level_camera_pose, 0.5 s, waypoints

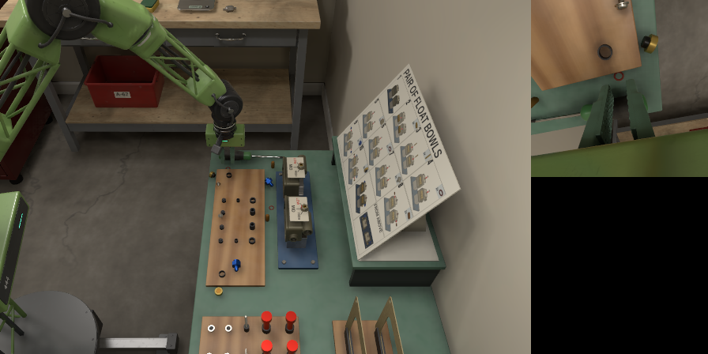R -111 962 922, 0 100 -1, -100 0 0, 19. Base. Camera 1866, 1 75 67, 100 -1 0
R472741480500600499400500500019 B500500500

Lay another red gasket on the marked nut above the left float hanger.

R472748480
